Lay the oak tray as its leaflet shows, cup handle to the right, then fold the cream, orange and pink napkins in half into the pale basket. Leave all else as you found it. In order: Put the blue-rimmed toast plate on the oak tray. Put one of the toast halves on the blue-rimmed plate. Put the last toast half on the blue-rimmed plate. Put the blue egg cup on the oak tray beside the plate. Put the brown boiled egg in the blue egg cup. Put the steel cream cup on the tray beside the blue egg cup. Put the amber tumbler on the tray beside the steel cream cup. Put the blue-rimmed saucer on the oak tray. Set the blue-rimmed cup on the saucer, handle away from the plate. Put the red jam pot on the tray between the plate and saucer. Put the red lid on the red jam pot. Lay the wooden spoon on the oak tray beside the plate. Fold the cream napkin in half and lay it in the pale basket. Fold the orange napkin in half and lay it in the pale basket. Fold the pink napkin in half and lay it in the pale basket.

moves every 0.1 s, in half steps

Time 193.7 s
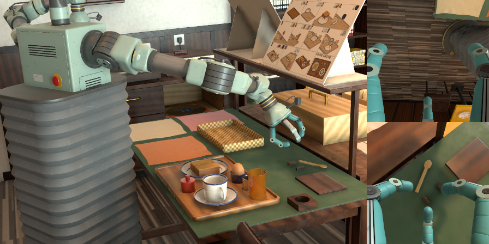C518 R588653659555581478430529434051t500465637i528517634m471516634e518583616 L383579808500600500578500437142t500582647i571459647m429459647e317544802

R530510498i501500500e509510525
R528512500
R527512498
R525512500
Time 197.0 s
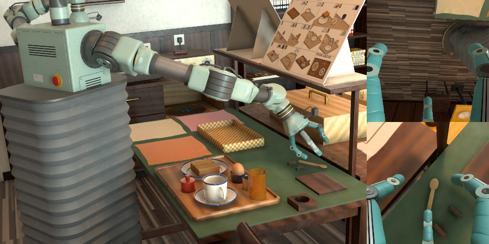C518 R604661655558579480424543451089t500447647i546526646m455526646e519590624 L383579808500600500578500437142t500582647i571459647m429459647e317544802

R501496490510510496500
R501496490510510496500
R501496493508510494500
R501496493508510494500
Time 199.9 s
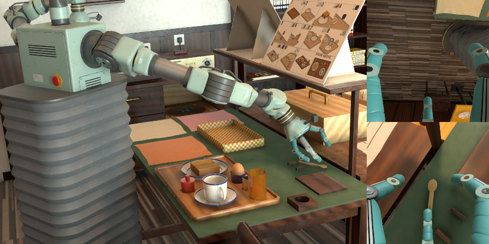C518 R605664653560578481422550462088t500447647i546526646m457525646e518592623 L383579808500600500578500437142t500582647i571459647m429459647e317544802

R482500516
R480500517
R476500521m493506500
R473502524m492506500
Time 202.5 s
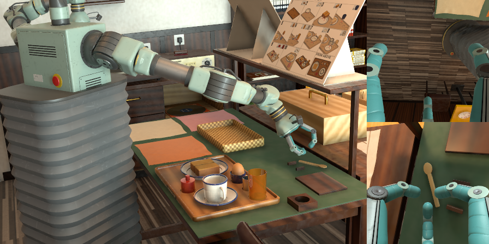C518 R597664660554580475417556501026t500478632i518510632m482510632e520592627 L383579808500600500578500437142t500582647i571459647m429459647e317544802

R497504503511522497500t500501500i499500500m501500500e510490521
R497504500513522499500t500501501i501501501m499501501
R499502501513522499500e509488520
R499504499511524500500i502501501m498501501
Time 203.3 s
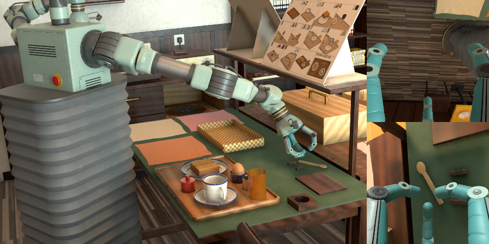C518 R597666661549582472422556528025t500479633i518511632m482510632e521591631 L383579808500600500578500437142t500582647i571459647m429459647e317544802

R501514499511522500500
R503518497511520503500
R504520496510518501500
R504516496510516501500
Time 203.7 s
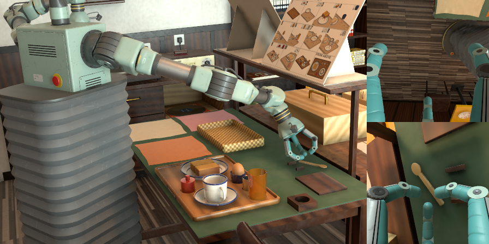C518 R598669660545585472426553541025t500479633i518511632m482510632e521593634 L383579808500600500578500437142t500582647i571459647m429459647e317544802

R503512497507512501500
hold
hold
hold
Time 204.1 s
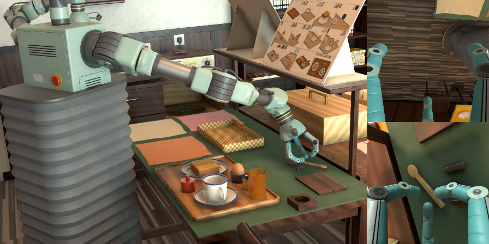C518 R598671660543586472428551546025t500479633i518511632m482510632e521594636 L383579808500600500578500437142t500582647i571459647m429459647e317544802

R499498499501500499500
hold
R499498499
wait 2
R501500499
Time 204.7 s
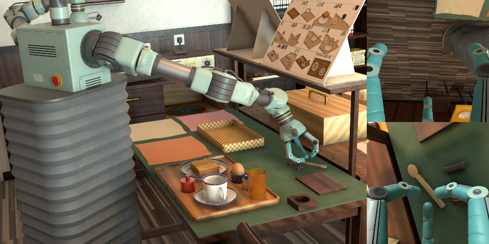C518 R598671660544586472428552547025t500479633i518511632m482510632e521594636 L383579808500600500578500437142t500582647i571459647m429459647e317544802

R504502499e504498516
R506504497e504498518
R507504496e506500520
R506506497e503502520
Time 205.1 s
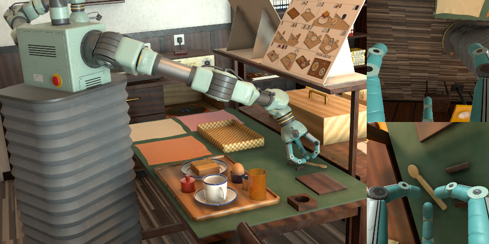C518 R600673660543586472428551547025t500479633i518511632m482510632e521594638 L383579808500600500578500437142t500582647i571459647m429459647e317544802

R506508497e503502520
R504508499
R500506497
R499504499
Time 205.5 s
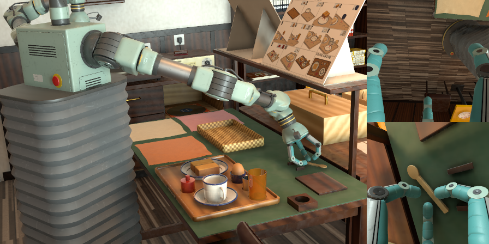C518 R600674660544586472428552546025t500479633i518511632m482510632e522594639 L383579808500600500578500437142t500582647i571459647m429459647e317544802

hold
R499502499
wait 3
Ri501500501
R496500499
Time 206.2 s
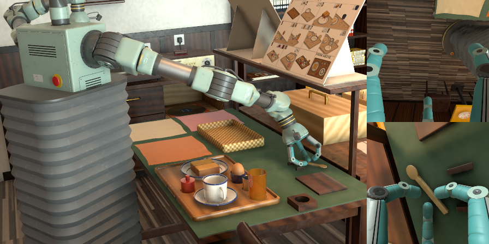C518 R600675660544586472428552547025t500479633i518510632m482510632e522595640 L383579808500600500578500437142t500582647i571459647m429459647e317544802

R496502499
R497504497i501501501m499501501
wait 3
Ri502502502
Rm499502501
Ri502503502
Rt500505500i497499501m504499501
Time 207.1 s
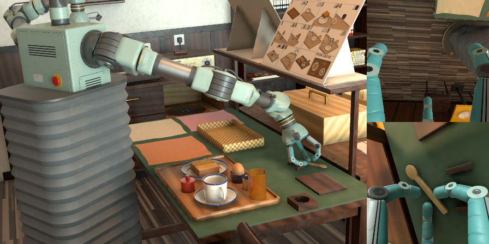C518 R600675660543586472428551547025t500479633i517509632m482510632e521595640 L383579808500600500578500437142t500582647i571459647m429459647e317544802

Ri496499501
Rt500505500
Rt500504500i495498500m505498500
Rt500504500i495498500m505498500
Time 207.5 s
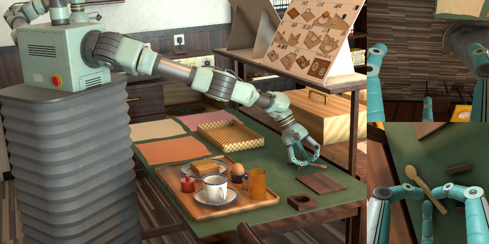C518 R600675660543586472428551547014t500485633i514507632m486507633e521595640 L383579808500600500578500437142t500582647i571459647m429459647e317544802

Rt500504500m505498500
Rt500504500i495498500m505498500
Rt500504500i500501500m500501500
Rt500505500
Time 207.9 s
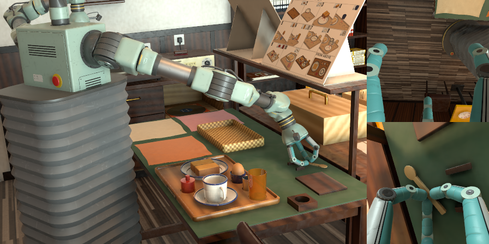C518 R600675659543586472428551547008t500490633i512505633m489505633e521595640 L383579808500600500578500437142t500582647i571459647m429459647e317544802

Rt500505500
Rt500505500
Rt500501499i497499499m503499499
Rt500501498i494497497m506497497
Rm506497496
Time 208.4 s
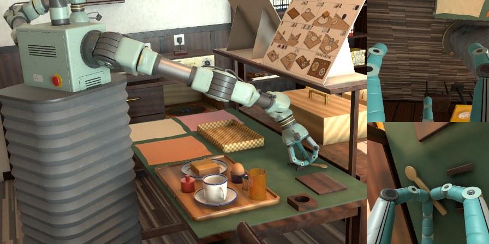C518 R600675659543586472428552547006t500493632i512506632m489506633e521595640 L383579808500600500578500437142t500582647i571459647m429459647e317544802

Rt500502499m506498497
hold
hold
R497496500m507499497
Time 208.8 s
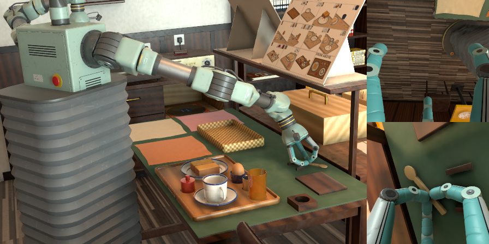C518 R600675659543586472428551547005t500494631i512505632m489505633e521595640 L383579808500600500578500437142t500582647i571459647m429459647e317544802

R496494501i493499497
R493490504m507499496
R492484506i493499496
R489482509t500501499m506499496
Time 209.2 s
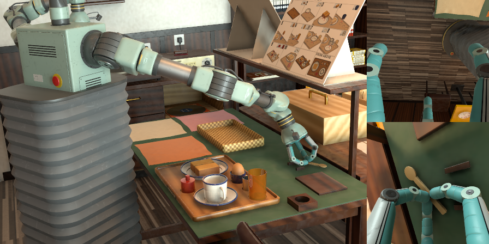C518 R600675660543586472428552547005t500495631i512505633m489505633e522594639 L383579808500600500578500437142t500582647i571459647m429459647e317544802

R487482507
R489486506
hold
Rm506498497
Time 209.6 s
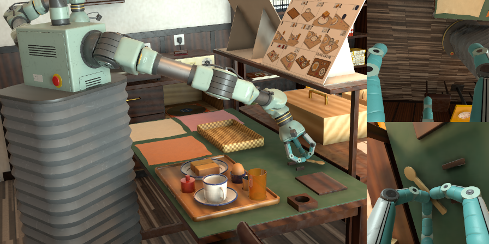C518 R598672661544586472428552546004t500495631i512505633m489505633e522593637 L383579808500600500578500437142t500582647i571459647m429459647e317544802

hold
hold
R493496504i494499497
R487496510
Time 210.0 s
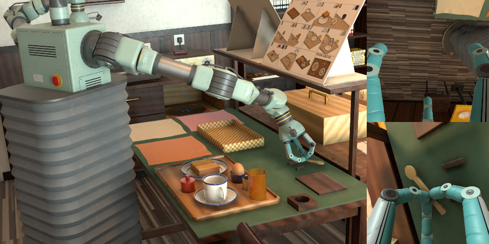C518 R598672661544586472428552546004t500495631i512505633m489504633e522593637 L383579808500600500578500437142t500582647i571459647m429459647e317544802

R479494516
R472494523
R465492527
R458492534
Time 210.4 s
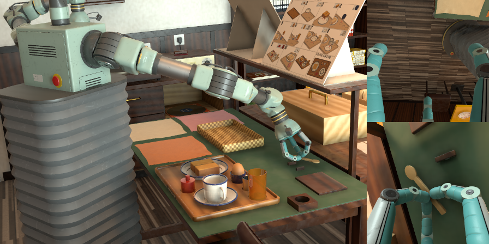C518 R594672665544586472428552546004t500495631i512505633m489504633e522592636 L383579808500600500578500437142t500582647i571459647m429459647e317544802

R451490539
R444488546
R435488549e506484506
R428486550
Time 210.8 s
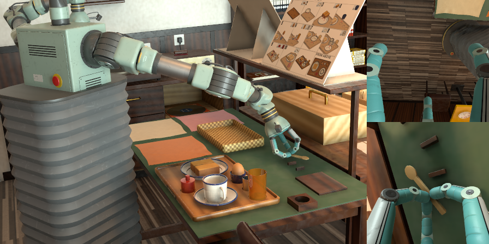C518 R586670672544586472428552546004t500495631i512505633m489504633e522591635 L383579808500600500578500437142t500582647i571459647m429459647e317544802

R424486549500502500500
R424484543e509482514
R445488530e509484517
R468492516e506488511
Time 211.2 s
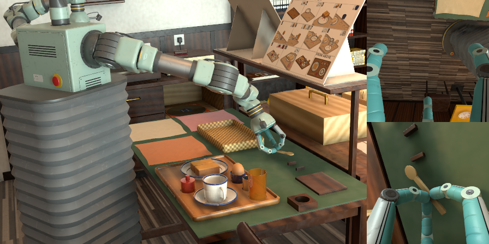C518 R574668679544585472429552547004t500495631i512505633m489504633e523588636 L383579808500600500578500437142t500582647i571459647m429459647e317544802

hold
hold
hold
hold
R492496503
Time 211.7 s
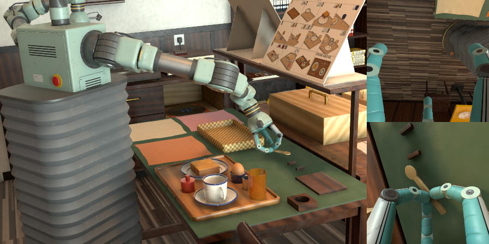C518 R573668679543586472428552547004t500495631i512505633m489504633e524587637 L383579808500600500578500437142t500582647i571459647m429459647e317544802

R483494506500502500500
R472492511
R462490516e506486514
R452488520500502500500
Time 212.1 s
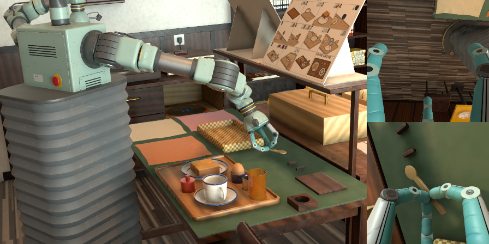C518 R568667681543586472429552548004t500495631i512505633m489504633e524586637 L383579808500600500578500437142t500582647i571459647m429459647e317544802

R444486523e507480518
R432486526e507484521
R425484530500504500500e509480528
R418484532e510476538
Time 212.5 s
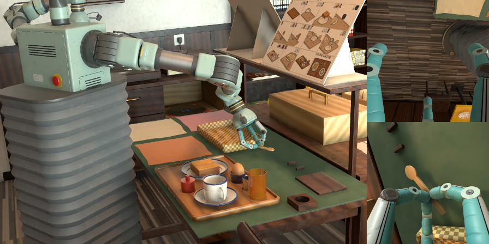C518 R559666685543586471429552548004t500495631i512505633m489504633e525583640 L383579808500600500578500437142t500582647i571459647m429459647e317544802

R415482534499504501500e512470545
R413484532499504501500e512466551
R411486530e509474551
R408488525e506480551
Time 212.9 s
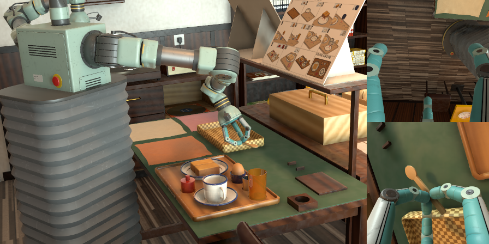C518 R544663691542586470430552550004t500495631i512505633m489504633e527578647 L383579808500600500578500437142t500582647i571459647m429459647e317544802

R407490523500502500500e503486554
R407492520e502492552
R405496519e499502552
R405498516e498508551
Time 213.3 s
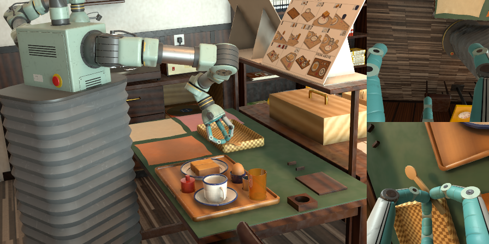C518 R529662694542585470431552550004t500495631i512505633m489504633e527577654 L383579808500600500578500437142t500582647i571459647m429459647e317544802

R405500516e496506558
R405502516e493504569
R405502516e491506572
R405504513
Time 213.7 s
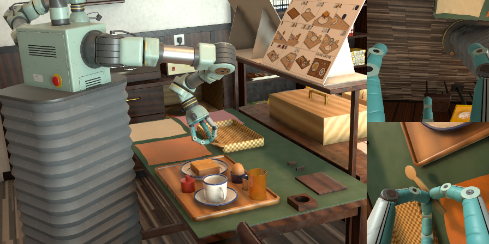C518 R514663697542586470431552550004t500495631i512505633m489504633e526578664 L383579808500600500578500437142t500582647i571459647m429459647e317544802

R405504513
R410506512
R414508513
R422508510
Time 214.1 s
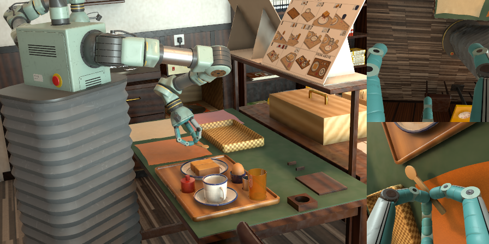C518 R499664699542585470431552550004t500495631i512505633m489504633e523582675 L383579808500600500578500437142t500582647i571459647m429459647e317544802

R431506510
R442504507
R452504506
R463502503
